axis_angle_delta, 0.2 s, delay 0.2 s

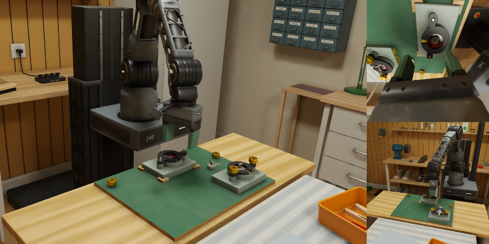R 425 -161 100, 0 -1 -100, -98 -20 0, 69. Base. Camera 1051 -854 482, -63 70 -33, 73 68 6

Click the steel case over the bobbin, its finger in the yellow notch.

position: 4.9 5.4 -0.8; rotation: 0.01 0.01 1.00 34.8; gripper: 1.6
base: 0.0 0.0 0.0
